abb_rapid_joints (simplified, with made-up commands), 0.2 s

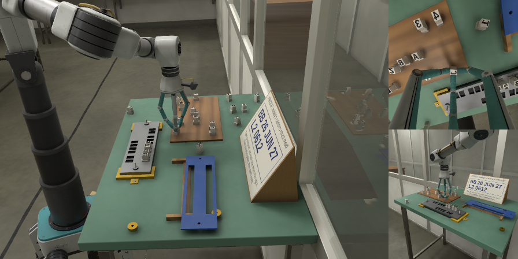R joints 72 59 -104 117 67 -69 -136, 465 -272 41, 0 0 -100, -94 -34 0, 11, tips 0 -14 198, 12 9 199, -7 4 197. Torso joints 522. Base. Camera 188 -1366 680, 26 82 -50, 94 -33 -5
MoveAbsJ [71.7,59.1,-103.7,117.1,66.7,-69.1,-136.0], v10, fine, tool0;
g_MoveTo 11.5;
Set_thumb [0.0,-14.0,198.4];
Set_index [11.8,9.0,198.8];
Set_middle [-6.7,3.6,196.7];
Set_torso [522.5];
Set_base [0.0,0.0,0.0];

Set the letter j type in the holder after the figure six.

MoveAbsJ [73.3,61.7,-102.1,121.2,68.1,-72.1,-129.5], v150, fine, tool0;
g_MoveTo 0.0;
Set_thumb [0.0,-5.5,195.5];
Set_index [2.7,-2.9,193.7];
Set_middle [-1.5,1.4,194.7];
Set_base [0.0,-0.1,0.0];
